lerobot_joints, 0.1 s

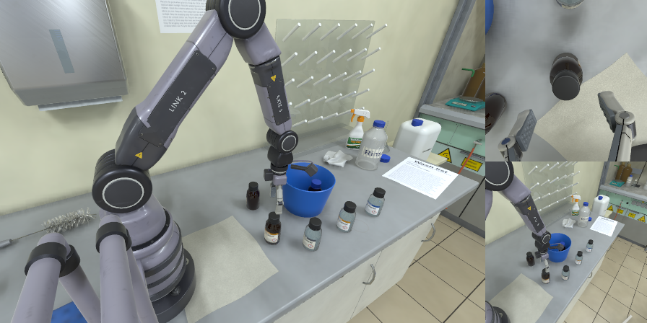R joints 4 36 125 1 19 18, 354 -22 159, 0 1 -100, -39 -92 0, 62. Camera 24 -421 591, 42 75 -51, 87 -49 0
{"j1.pos": 3.8, "j2.pos": 36.0, "j3.pos": 125.2, "j4.pos": 1.0, "j5.pos": 19.0, "j6.pos": 18.3, "grip.pos": 67}

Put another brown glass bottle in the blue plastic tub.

{"j1.pos": 3.9, "j2.pos": 37.1, "j3.pos": 125.0, "j4.pos": 1.0, "j5.pos": 18.0, "j6.pos": 18.2, "grip.pos": 67}
